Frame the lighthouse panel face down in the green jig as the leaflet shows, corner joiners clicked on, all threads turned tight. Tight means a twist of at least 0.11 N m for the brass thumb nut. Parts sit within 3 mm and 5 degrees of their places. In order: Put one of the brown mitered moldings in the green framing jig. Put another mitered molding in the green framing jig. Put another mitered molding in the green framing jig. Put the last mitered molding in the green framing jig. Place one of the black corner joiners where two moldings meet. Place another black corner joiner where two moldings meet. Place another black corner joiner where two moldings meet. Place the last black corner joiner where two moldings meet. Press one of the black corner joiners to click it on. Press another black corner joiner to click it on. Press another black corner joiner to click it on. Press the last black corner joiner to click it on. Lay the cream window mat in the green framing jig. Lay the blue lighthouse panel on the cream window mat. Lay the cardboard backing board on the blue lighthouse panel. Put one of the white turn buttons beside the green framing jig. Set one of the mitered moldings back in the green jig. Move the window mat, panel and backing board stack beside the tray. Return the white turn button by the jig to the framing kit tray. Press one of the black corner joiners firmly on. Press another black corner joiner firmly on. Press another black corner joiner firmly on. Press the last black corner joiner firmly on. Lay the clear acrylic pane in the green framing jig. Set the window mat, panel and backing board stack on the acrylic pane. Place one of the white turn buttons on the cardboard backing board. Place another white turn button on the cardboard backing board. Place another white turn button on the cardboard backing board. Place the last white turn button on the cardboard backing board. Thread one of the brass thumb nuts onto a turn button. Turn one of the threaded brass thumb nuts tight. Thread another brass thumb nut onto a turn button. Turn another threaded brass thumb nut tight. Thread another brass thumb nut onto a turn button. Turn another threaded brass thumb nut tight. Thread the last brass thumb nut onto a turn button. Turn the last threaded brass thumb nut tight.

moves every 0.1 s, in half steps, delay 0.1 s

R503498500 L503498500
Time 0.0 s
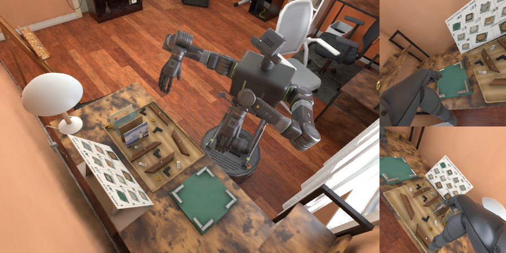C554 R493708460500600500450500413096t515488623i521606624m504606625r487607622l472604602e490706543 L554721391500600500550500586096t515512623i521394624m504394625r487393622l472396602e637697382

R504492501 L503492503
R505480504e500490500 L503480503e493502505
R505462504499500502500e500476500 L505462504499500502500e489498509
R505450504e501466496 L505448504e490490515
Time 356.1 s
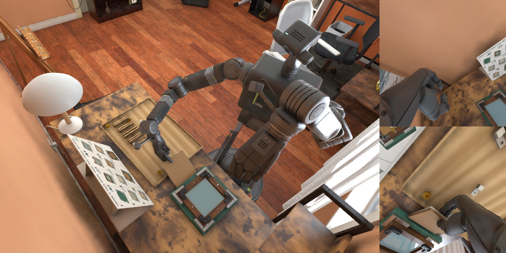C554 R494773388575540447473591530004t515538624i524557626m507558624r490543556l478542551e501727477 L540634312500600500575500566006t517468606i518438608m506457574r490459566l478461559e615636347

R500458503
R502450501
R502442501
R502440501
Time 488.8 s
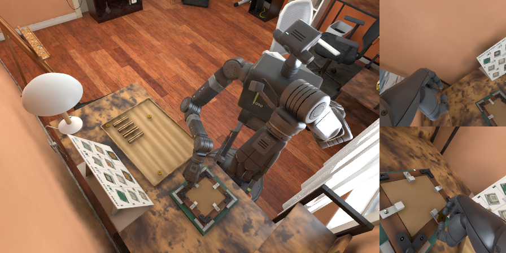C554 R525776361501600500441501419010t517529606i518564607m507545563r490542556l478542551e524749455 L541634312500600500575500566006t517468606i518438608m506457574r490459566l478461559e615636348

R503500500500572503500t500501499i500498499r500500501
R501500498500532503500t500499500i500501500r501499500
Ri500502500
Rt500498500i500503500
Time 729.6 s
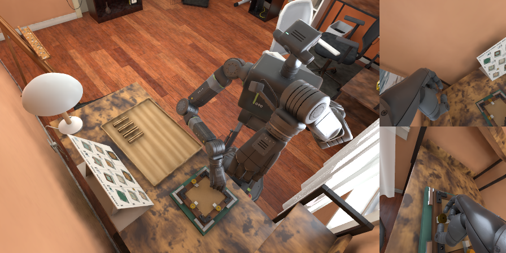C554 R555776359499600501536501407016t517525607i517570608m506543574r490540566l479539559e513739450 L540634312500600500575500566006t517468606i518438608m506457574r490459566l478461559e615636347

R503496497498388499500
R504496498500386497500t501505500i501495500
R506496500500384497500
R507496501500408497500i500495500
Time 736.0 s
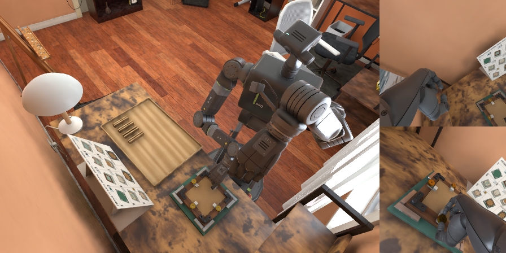C554 R555776359500600500428500431012t517528606i518565608m507545564r490542557l478541552e538753443 L541634312500600500575500566006t517468606i518438608m506457574r490459566l478461559e615636348

Rt499497500i499504500r500501500
Rm500499503r500499502l500499501
R502498501500490500500t500500499m500499506r500499504
R502498501500452500500m500500506l500498505
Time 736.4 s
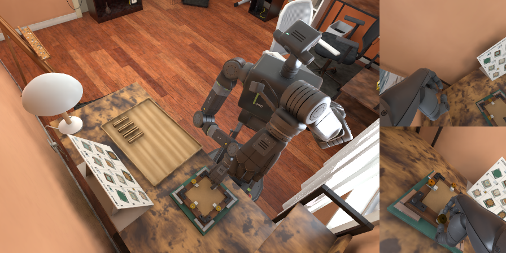C554 R555776359500600500428500431017t516524607i517569608m507544564r491542557l478541552e538753443 L541634312500600500575500566006t517468606i518438608m506457574r490459566l478461559e615636348

R500498500499412502500m500500506r499501504l500500504e413468539
R500496500499390502500m500500505r499500504l501500503
R500496500498388499500r500500503l501500502
R503496500500386497500r500500502l500500502
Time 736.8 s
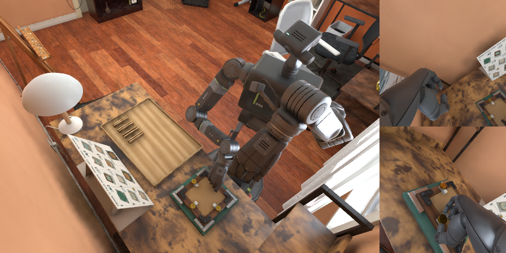C554 R555776359499600501479501402017t517525606i517569608m507544573r490541563l478540557e520745450 L541634312500600500575500566006t517468606i518438608m506457574r490459566l478461559e615636348

R501496498498388499500r500500502l500500502
R501496498498390499500
R501496498498390499500r500499501
R503496497498392499500l501499501
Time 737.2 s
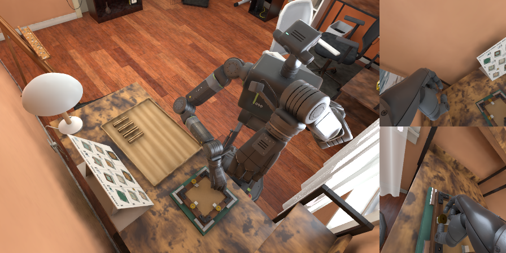C554 R555777359499600501553501415017t517525606i517569608m507544574r490541566l478540559e507732446 L541634312500600500575500566006t517468606i518438608m506457574r490459566l478461559e615636347

R504496498498392499500t500502500i500497499
R506496500501388498500t501505500i501495499
R506496500501390498500i501495500
R506496500500426497500i500495500
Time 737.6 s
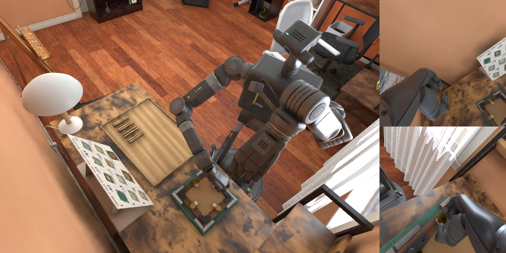C554 R555776358499600500594501466013t517527606i517567607m507544574r490540566l479539560e506726436 L540634312500600500575500566006t517468606i518438608m506457574r490459566l478461559e615636347

R504496501498466499500t499498500i500499500
R503498503500492500500t500503498i501496498m500500499r500500498l500501498
Rt499502498i500498498m500500497r500500497
Rt500504499i500497499l500500498
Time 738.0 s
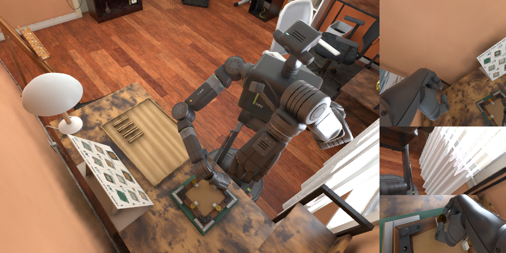C554 R556776358500600500600500498011t518528606i518563607m507544573r490540565l479539558e509724428 L541634312500600500575500566006t517468606i518438608m506457574r490459566l478461559e615636347

R502498501502520501500t500504499i500496499m500500497r500501498l500500498
R500498500502560501500i501495499m500500497r500501498
R499500502500594500500t501505498i501494498r500501498l500501498
R499500502498608499500t500506498m500500498r500501498
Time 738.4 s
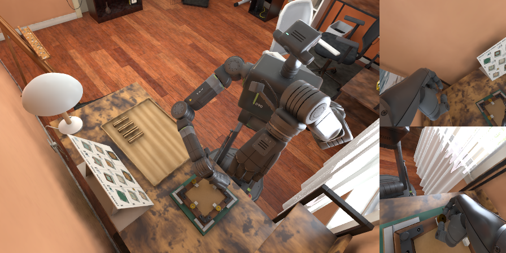C554 R556776358499600501598501481010t517529606i518564608m507544570r490541562l479539556e507725432 L541634312500600500575500566006t517468606i518438608m506457574r490459566l478461559e615636347

R500500503498610499500i501493497m500500498r500501498l500501498e504540575
R500500503500612500500t500507497i501492497m500500498r500500498e529560568
R500500503500614500500
R500500503500616500500t502508497i502491496m500500498r500500498l501500499
